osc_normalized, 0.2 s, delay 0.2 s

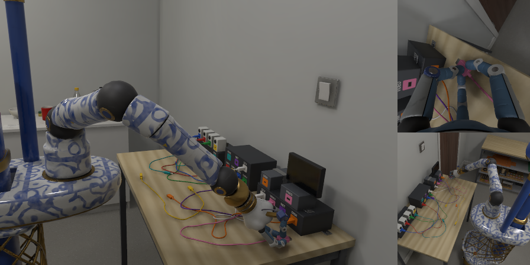R 592 -431 33, 69 -14 -71, -70 12 -70, 10, tips 0 -7 141, 16 3 144, -16 3 144. Base. Camera 59 -1050 547, 38 88 -27, 92 -39 4

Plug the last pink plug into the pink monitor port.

[-0.001, -0.002, 0.007, 0.000, 0.000, 0.000, 1.00, 0.000, 0.000, 0.000, 0.000, 0.000, 0.000, 0.000, 0.000, 0.000, 0.000, 0.000, 0.000]
